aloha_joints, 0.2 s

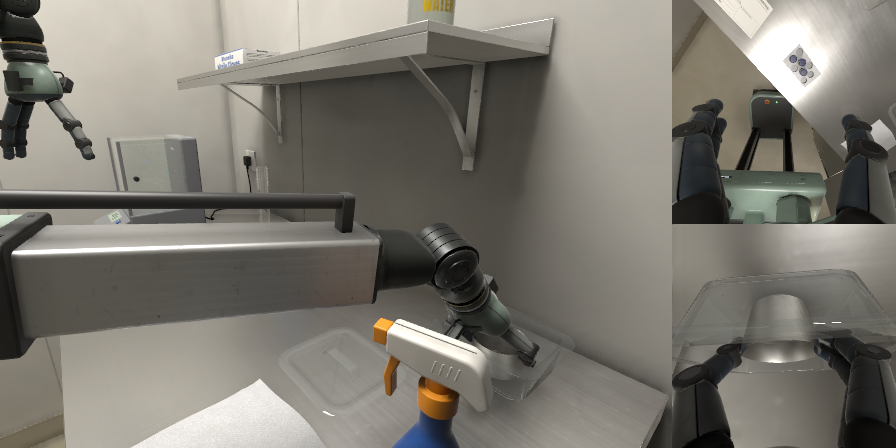R joints 63 85 267 15 -47 -113, 470 -893 46, 44 -47 -77, 72 69 0, 73, tips 0 -50 145, 12 40 147, -12 42 147. L joints -29 116 208 0 -115 119, 549 -103 325, 1 0 -100, 0 -100 0, 126, tips 0 75 145, 12 -74 147, -12 -74 147. Torso joints 688. Camera -37 -704 397, 94 12 -31, 13 -99 0
[-0.499, 2.017, 0.208, -0.001, -2.011, 2.069, 1.00, 0.000, 0.075, 0.145, 0.012, -0.074, 0.147, -0.012, -0.074, 0.147, 1.097, 1.478, 0.267, 0.253, -0.814, -1.969, 0.58, 0.000, -0.050, 0.145, 0.012, 0.040, 0.147, -0.012, 0.042, 0.147, 0.688]

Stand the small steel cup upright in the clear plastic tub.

[-0.499, 2.017, 0.208, -0.001, -2.011, 2.069, 1.00, 0.000, 0.075, 0.145, 0.012, -0.074, 0.147, -0.012, -0.074, 0.147, 1.098, 1.478, 0.266, 0.254, -0.814, -1.969, 0.60, 0.000, -0.052, 0.145, 0.012, 0.042, 0.147, -0.012, 0.044, 0.147, 0.688]
